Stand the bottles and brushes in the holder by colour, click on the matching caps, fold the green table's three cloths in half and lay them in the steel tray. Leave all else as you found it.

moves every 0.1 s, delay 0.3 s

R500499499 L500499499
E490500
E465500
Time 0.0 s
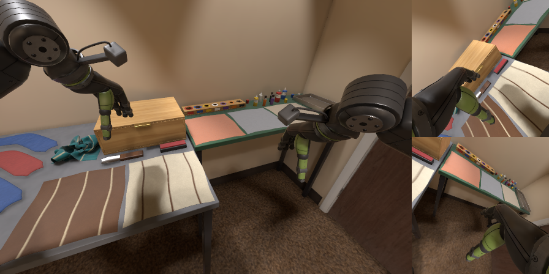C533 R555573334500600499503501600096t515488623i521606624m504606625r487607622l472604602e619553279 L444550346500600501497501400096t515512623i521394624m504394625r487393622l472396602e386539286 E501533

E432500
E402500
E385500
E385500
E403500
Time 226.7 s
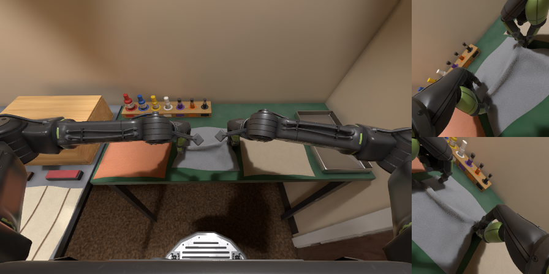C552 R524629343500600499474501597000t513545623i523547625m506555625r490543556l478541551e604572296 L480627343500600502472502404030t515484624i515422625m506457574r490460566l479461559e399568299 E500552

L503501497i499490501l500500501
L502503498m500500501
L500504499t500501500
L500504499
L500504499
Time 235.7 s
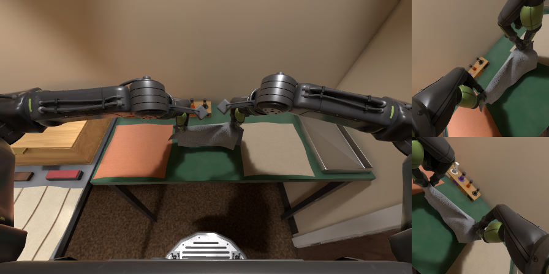C552 R524604343500600499474501597000t513545623i523547625m506555625r490543556l478541551e605560298 L482602342500600503473503404000t515463625i517449625m506455563r490457556l478458551e399556302 E500552

hold
hold
hold
hold
hold
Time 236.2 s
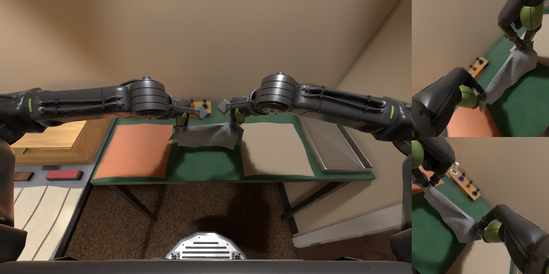C552 R524604343500600499474501597000t513545623i523547625m506555625r490543556l478541551e605560298 L482602342500600503473503404000t515463625i517449625m506455563r490457556l478458551e399556302 E500552

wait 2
R500499498 L500499498
R499498494 L499499494
R497498488 L497498488
R496498482 L496497482
R495497478 L495497478e495495496
R495497477e498502501 L495497476e494496496
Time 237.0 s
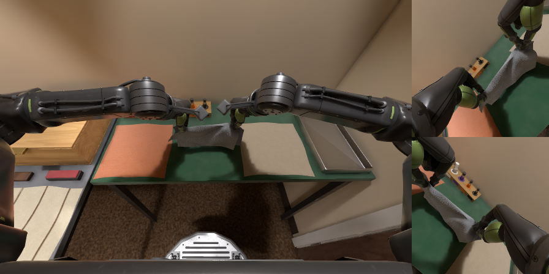C552 R524604342500600499474501597000t513545623i523547625m506555625r490543556l478541551e605560298 L482602341500600503473503404000t515463625i517449625m506455563r490457556l478458551e399556302 E500552

R495499477e498498501 L495498477e495499497
R496504482 L497503482
R497511488 L497511488
R498512501 L498512501
R500511512 L499511513
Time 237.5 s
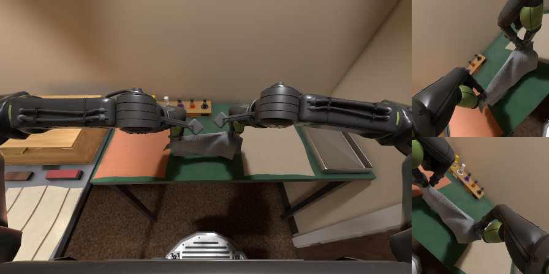C552 R521603331500600499474501597000t513545623i523547625m506555625r490543556l478541551e605560298 L480601330500600504473504404000t515463625i517449625m506455563r490457556l478458551e396554299 E500552

R500510518 L500511518
R500510520 L500510519
R500511519 L500511519
R500511518 L500512518
R500512517 L500513517
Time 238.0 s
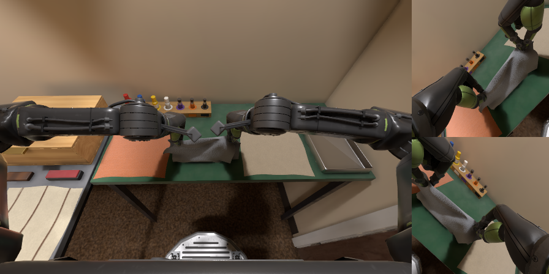C552 R520609333500600498474501597000t513545623i523547625m506555625r490543556l478541551e604564299 L479607332500600503473503404000t515463625i517449625m506455563r490457556l478458551e395558299 E500552

R500514516 L500514516
R500514517 L499514516e504505502
R500514517 L499514516e505503503
R500515515 L500515515
R500516514e494504503 L500516514
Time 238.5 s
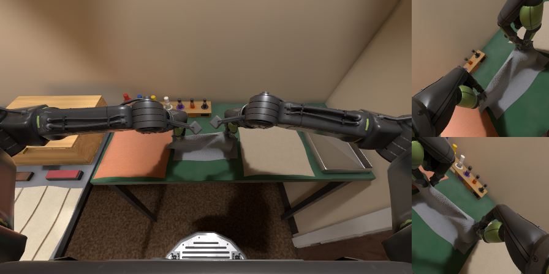C552 R520617344500600498474502597000t513545623i523547625m506555625r490543556l478541551e602567299 L479615343500600503473503404000t515463625i517449625m506455563r490457556l478458551e397562299 E500552

R500516513 L500516513
R500516513 L500517512
R500515511 L500516511
R500513510 L500513509
R500510507 L500510506
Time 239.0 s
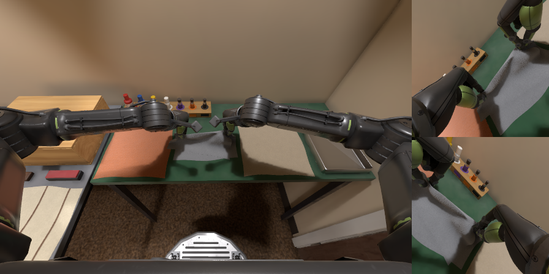C552 R520626353500600498474502597000t513545623i523547625m506555625r490543556l478541551e599570301 L479624351500600503473503404000t515463625i517449625m506455563r490457556l478458551e400566301 E500552

R500506504 L499506504
R501502502 L499503502
L500500500
R500499499
hold
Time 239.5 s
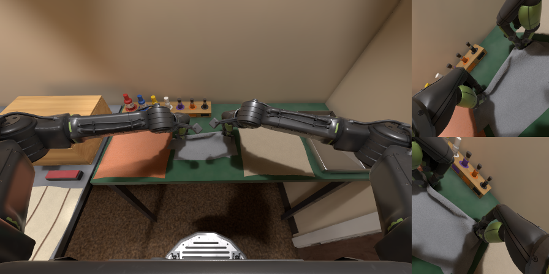C552 R520633358500600498474502597000t513545623i523547625m506555625r490543556l478541551e596574301 L479631356500600503473503404000t515463625i517449625m506455563r490457556l478458551e402569301 E500552

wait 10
Rt504516493i498492497m500493496r500500501 Lt502478491i504521490
Rt503502498i501504500m500502499r500498502l500500501 Lt501491496i501506497m500501504r500502502l500500502
Rt502482501i502520502m500515500r500497508l501498506 Lt500510499i499485500m500500507r500503508l501503504
Rt502472502i502527501m500520501r500498505l501498507 Lt500520500i498475500m500501510r500502506l500501506
Rt501474502i500524500r500499504 Lt500523501i498473500m500500508l500501504
Ri499514498r500500502l500499503 Lt500513501i499485500m500501504r500500502l500500502
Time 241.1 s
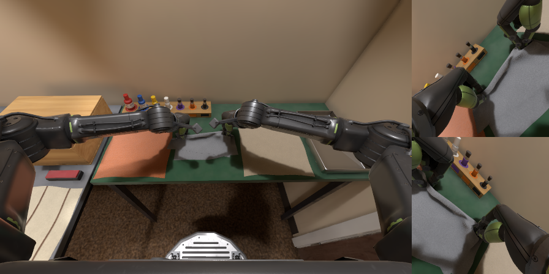C552 R520633358500600499474501597000t513545623i523548625m506556624r490543557l478541551e596574301 L479631357500600503473503404000t515463624i517449625m506456564r490457556l478458551e402569301 E500552

Ri499505499l500500502 Lt500504500i500496500r500500502l500500502
Rr500500502
Rr500500502 Li500501500r500500502
Rr500500502 Lr500500502l501500501
hold
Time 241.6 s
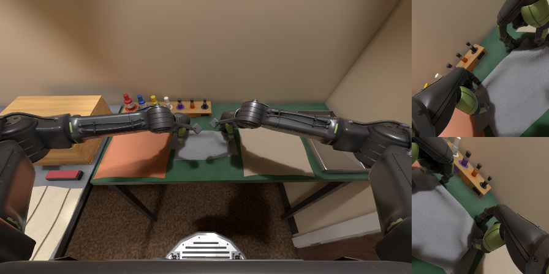C552 R520633358500600499474501597043t515518625i524576625m506576625r490540563l479539559e596574301 L479631357500600503473503404029t515483625i515423625m507457574r490459563l478460557e402569301 E500552

hold
R500496499 L500496499l500501501
R500493499 L500493499
R500490499 L500490499
R500488499 L500488499
R500488499 L500488499
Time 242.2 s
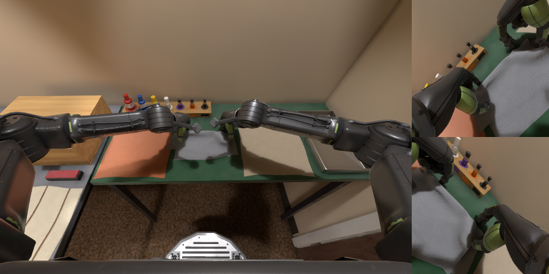C552 R520633358500600499474501597044t515517625i524576625m506576625r490540566l479539560e596574301 L479630356500600503473503404028t515483624i515424625m507457574r490459566l479461559e402569301 E500552

R500489499 L500489500
R500493499
L500498499
hold
hold
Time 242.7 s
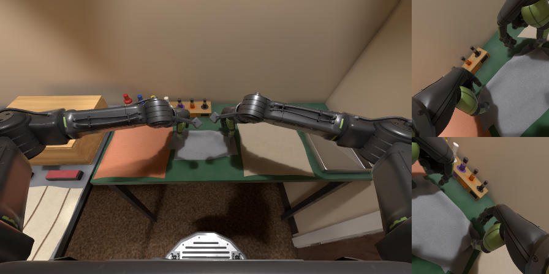C552 R520627358500600499474501597044t515517625i524576625m506576625r490540566l479539560e597572301 L479625357500600504473503404028t515483624i515424625m507457574r490459566l478461560e401567301 E500552

Ri499502501
Rt500493501i498509502m499490495
Rt500483501i495519501m499477480
Rt501475499i495524498m499470461
Rt501478497i494520496m500479457
Ri496511497
Rm501499489
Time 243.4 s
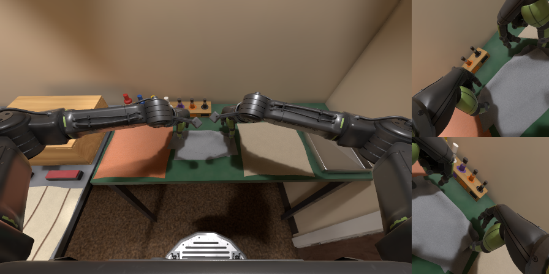C552 R520627358500600499474501597054t515506626i520590627m505558612r490540566l479539560e597571301 L479625357500600503473503404028t515483624i515424625m507457574r490459566l478461560e401567301 E500552

Rm501500496
hold
hold
hold
hold
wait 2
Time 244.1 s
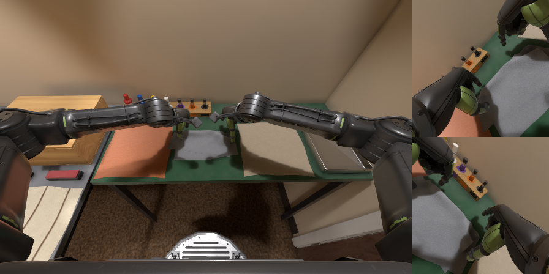C552 R520627358500600499474501597072t515488623i516606624m506544574r490540566l479539560e597571301 L479625357500600503473503404028t515483624i515424625m507457574r490459566l478461560e401567301 E500552

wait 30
R501499497500501500500t499518502i499482502 L500499496500501500500t500497500i500503500
R502500494501502500500 L499500492500503500500t501490499i501509499m500500499r500500499l500500499
R503501491501503500500t500515501i500485501 L498501489501506500500t500497500i500503500m500499500r500501500l501500500
R503502490501503500500t500511500i500489500 L498501487501508500500t500489498i501510498m500499499r500500498l501500499e492496495
R503502490501503500500t500512500i500489500 L498501486500508500500t500502500i500499500m500500501r500500501l500500501
R504502489501504500500t500513500i500489500 L498501487500507500500
R504502489501504500500t500502500i500497500 L499502487500507499500
R504502489501503500500t501505499i501494499m500500499r500500499l500500499e504500497 L499502486500508499500t500502501
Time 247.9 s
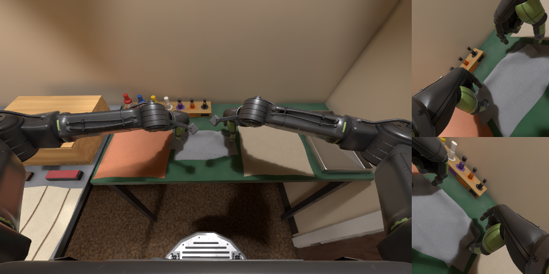C552 R521628355500600500478500598043t515507625i515586626m506544574r490540566l479539560e598572300 L478626352500600504466504406018t515476624i515430625m507456573r490460565l479461559e398566300 E500552

R503502490501503500500t500502500i500495500m500499500r500500501l500499500 L498501486500508500500
R504501490501504500500m500499500 L498501486500508500500
R504502489501504500500t500504500r500500501 L498502487500507500500
R504502490501504500500t501508499i501492499m500501499r500500499l500501499 L498502487500507500500
R503502490501503500500t500502500i500500499m500501500r500500499l500501500 L498501487500508500500
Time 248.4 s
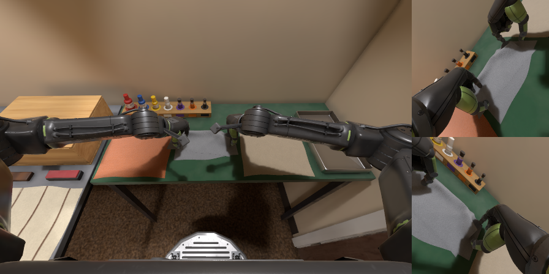C552 R523629350500600502485498599025t515518624i515573625m506544574r490540565l479539559e600573298 L477627345501600504452504412021t515478624i515429625m507457574r490460566l478461560e393566296 E500552

R503501489501503500500i500501500 L498501487500508499500
R504502490500503500500 L499501488500507499500
R503502492500503500500 L499502489500505500500
R502501494 L499501491500504500500
R501500495501501500500 L499500494499503500500
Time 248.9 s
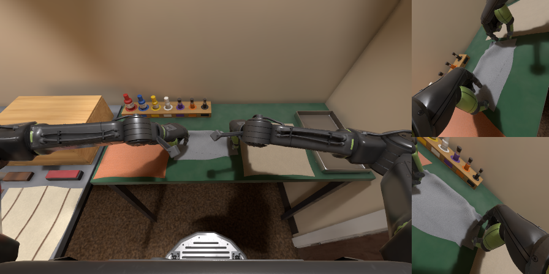C552 R525631344500600504492496600019t515523624i515570625m506544574r490540566l478539559e602576296 L476628339502600504440505420021t515478625i515429625m507457574r490460566l478461560e389565292 E500552

hold
R501499499500501500500 L500499499500501500500
hold
R500499499
hold
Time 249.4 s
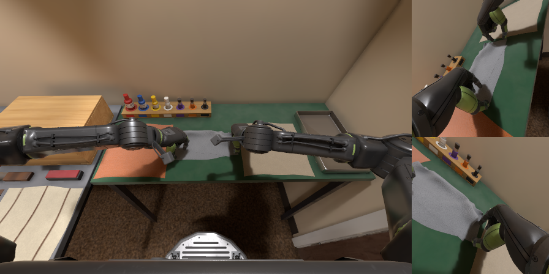C552 R526632342500600505495495600021t515522625i515572626m506544574r490540566l478539560e603577295 L476629335503600503434504425021t515478625i515429625m507457574r490460566l478461560e387565290 E500552

R500502499 L501502499
R500505500 L501504499
R500505501 L501505499
R500504500 L501505499
R500504500 L501504499
R500503500 L501503499
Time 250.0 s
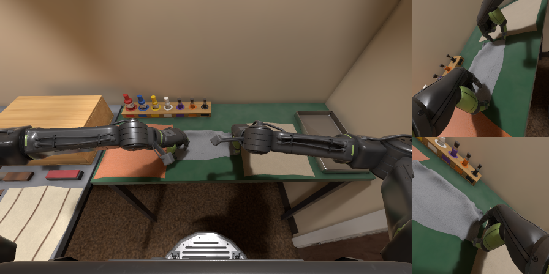C552 R527633342500600504496495600021t515522625i515572626m506544574r490540566l478539560e603578295 L476631335503600503434504425021t515478625i515429625m507457574r490460566l478461560e388566290 E500552

R500502500 L501502499
Rt500501500 L501501499
R501503500
L501501500
hold
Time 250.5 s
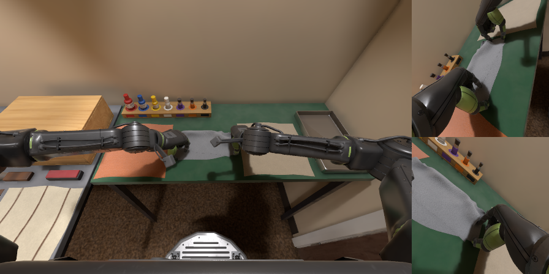C552 R526635343500600505496495600022t515521625i515572626m506544574r490540566l478539560e602579295 L476633335503600504434504425021t515478625i515429625m507457574r490460566l478461560e388567291 E500552

hold
R501502499499500500500t501502500 L500501499499500501500t500499499
L500501499498500502500
hold
hold
Lt501496500i500503500l501500499
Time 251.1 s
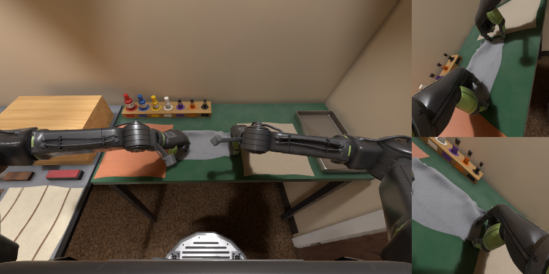C552 R526635343499600503496497600021t515521625i515572626m506544574r490540566l478539560e602578295 L476633335502600502434503425021t515478624i515429625m507457574r490460566l478461560e389567292 E500552

Rt501502499 Lt501490499i501509499m500500497r500500497l501500497
Rt501507500i500495500 Lt502484497i502515497
Rt501506500 Lt501480495i502519495m500500497r500500497l501500497
Rt501505500i500495500 Lt501484495i502515495m500500497r500500497l501500497
Rt501500500i500494500 Lt501489497i501510497m500500497r500500497
Ri500495500 Lt501493498i501507498m500500497r500500497l500500498
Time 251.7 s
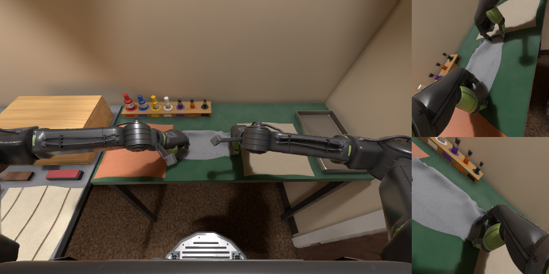C552 R526635343499600503496497600021t515521624i515571626m506544574r490540566l478539560e602578295 L476633335501600501434502425008t516470623i516437624m507457572r490460564l479461558e389567292 E500552

Ri500494500 Lt499508504i498492504m499500505r500500505l499500505
Ri500494500 L501499500t498506504i498493504
Ri500494500 Lt499504503i499495503l500500504
Ri501494500 Lt500498501i500500501
Ri501494500 Lt500496501i500502501
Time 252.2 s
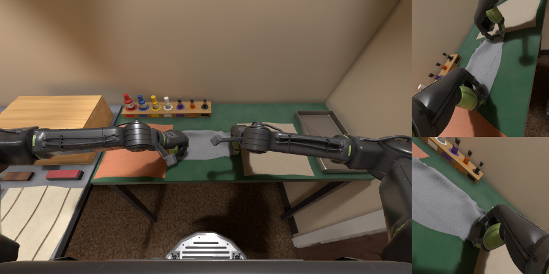C552 R526635343499600503496497600017t515521625i516562626m506544574r490540566l478539560e602578295 L476634335501600501434502425000t516459621i517447622m507457569r491460561l479461555e389567292 E500552

Ri501494500 Li500503501
Ri501494499 Lt500495500i500504500
Ri501493498 Lt500493499i501506499
Rt501509499i501494498 Lt500493500i501507499
Rt500508499i500498499
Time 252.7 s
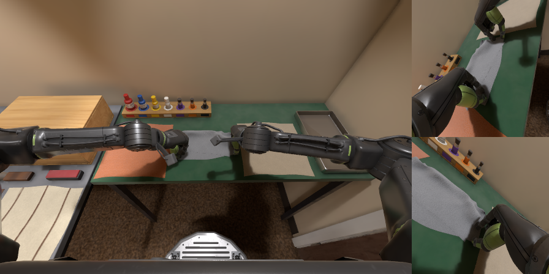C552 R526635343499600503496497600012t515521625i516554626m506544574r490540566l478539560e602578295 L477633335501600502434502425000t515462625i516444626m506457574r491460566l479461559e389567292 E500552

Rt500509500 Lt500495499i501506498
Rt501510498i501495498l500500499 L499501499t501492498
Rt502518496i503487495m500500497r500500497l500500497 Lt501484495i502514495m501500498r499500498l500500498
Rt501504499i500502501m500500501r500500501l501500500 Lt502477491i504522491m501500497r500500497
Rt500508499i499503501m500500501r500500501 Lt503474489i505525489m500500497l501500497
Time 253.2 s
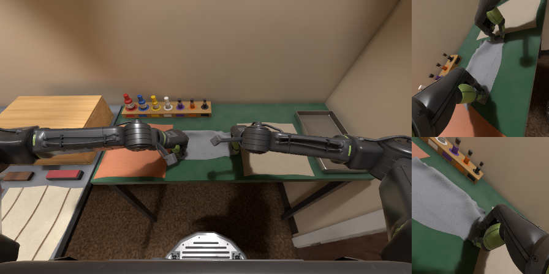C552 R526635343499600503496497600007t515523625i517546624m506544574r490540566l478539560e602578296 L477633335501600502434502425000t515457626i516446626m506457574r491460566l479461559e389567292 E500552

Rt501515497i501496498m500500499r500500499l501500500 Lm500500497r500500497
Rt500503500i500503501m500500501r500500501l500500501 Lm500500497r500500497l501499497
Rt501506498i501496498m500500499r499500500l500499500 Lt504476490m500500497
Rt502513496i502488494m500500497r500501498l500500498 Lm500500497r500500497l500500498
Rt502520493i503481490m500500497r500500497 Lm500500497l500500498
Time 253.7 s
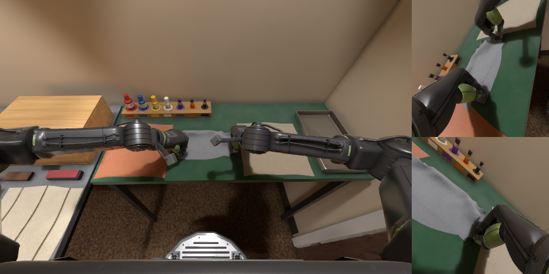C552 R526635343499600503496497600000t515532624i518544623m506544574r490540565l479539559e602579295 L477633335501600502434502425000t514454625i516446626m506456571r491460563l479461557e389567292 E500552

Ri503484491m500500497r500500497 Lm500500497r500500497l500500498
Rm500500497r500500497l501500498 Lm500500497l500499498
R501499500t503520493m500500497l501501498 L499499499m500500497r499499498
R501497500t503521493m500500497r500500497l501501498 L499498499m500500497l500499499
Rt503520493m500500497r500500497l500500498 Lm500500497l500499499
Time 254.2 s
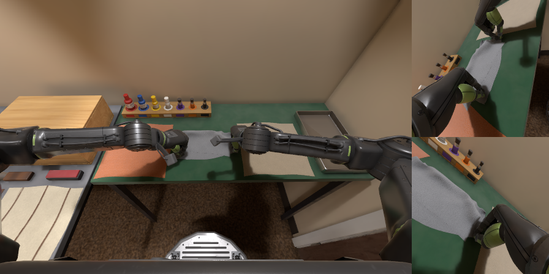C552 R526635343499600503496497600000t514533624i518541622m506544571r490540563l479539557e602579295 L477633335501600502434502425000t513454625i516446626m506455568r491460559l479460553e389567292 E500552

Ri503485492m500500497l500500498 Lr500499499
Rm500500497r500501497l500500498 Ll500499499
Rl500501498 L500499499r500498499
Ri502488494m500501498
Rt503509497i501497498m500501497r499501497l500501498
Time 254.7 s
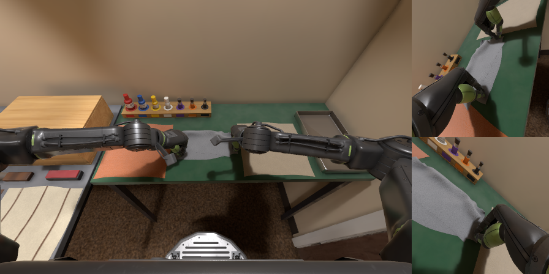C552 R526635342499600503496497600000t513534623i518542622m506544566r490540559l479540553e602578295 L476633335501600501434502425000t513454625i516446626m506455564r490459557l478459551e389567292 E500552

Rt502501500i500505502r499501498
Rt502500500i500505501m500500501r499501500l500501500 Lt503486495i503516494m500501501r500500501l501501501
Rt501500500m500499504r500500503l500500502 Lt504477491i505524490
Rt501505499i501493497m500499505r500500504l501499503 Lt504475490i505524489m501500500l500500501
Rt502513495i502487493 Lm500500499r500499499
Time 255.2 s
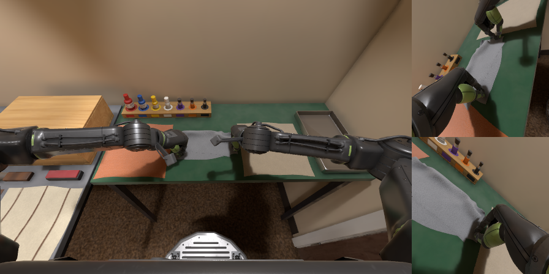C552 R527635342500600503496497600000t514534623i518546624m507545561r490542555l478541550e602578295 L476633335501600502434502425000t513455625i516446626m506455564r490457556l478458551e389567292 E500552

Rt503519493i503483490m500501500r500501500l501500500 Li505524489m500500498l500500499
Rt503519493i503484491m500501498r500501498l500501499 Ll500500499
Rt503513496i502492496m500500497l500500498 Lm500500499
Rt503504499i501501500m500500497r500501498l500500498 Lt502502499i501501500m500501503r500502504l501501503
Rt502499500i500505501r500501498l500501498 Lm500501506r500502506l501502505
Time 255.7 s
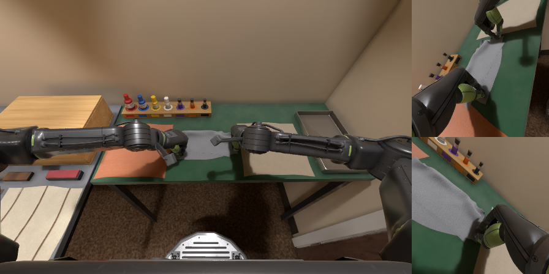C552 R526635342499600503496497600000t513535623i518543622m506544566r490542559l479541553e602578295 L476633335501600502434502425000t513455625i516447626m506455564r490457556l478458551e389567292 E500552

Rm500500501r500500501l500500501 Lt501503499i500501500m500501507r500502507l501502506
Ri500502501m500500503r500499502l501499502 Lt502487496i502510496r500501503l500501503
Rt502504499i501497499m500499504r500498503l501499503 Lt503478493i503518493m500500499r500500499l500499500
Rt502512496i503485493r500499502 Lt503472490i504522490m500500497r500500497l501499498
Rt502517494i503480490m500500499r500500499l500501500 Ll501499498
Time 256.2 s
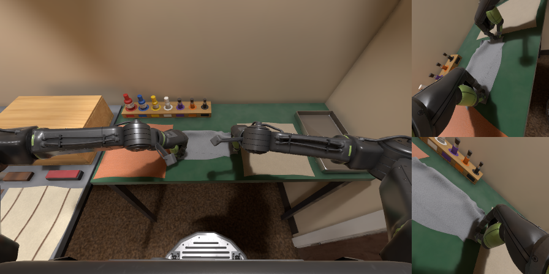C552 R526635342500600503496497600000t514534623i518548624m507545563r490543557l478541551e602578295 L476633335501600502434502425000t514459625i517447626m506456570r490459562l479461556e389567292 E500552

Rl500501499 Lm500500497r500500497l500499498
Rt503517494m500501498r500501498l500501498 Lt506474490i504523490m500500497l500500498
Ri504483491m500501498r500501498 Lt506475490r500499497l500500498
Rt503513496i502491496m500501497r500501498l500501498 Lm500500497l500499498
Rt502503499i501500500r499501498 Lt504502499i499500500m500500501r500499501l500500501
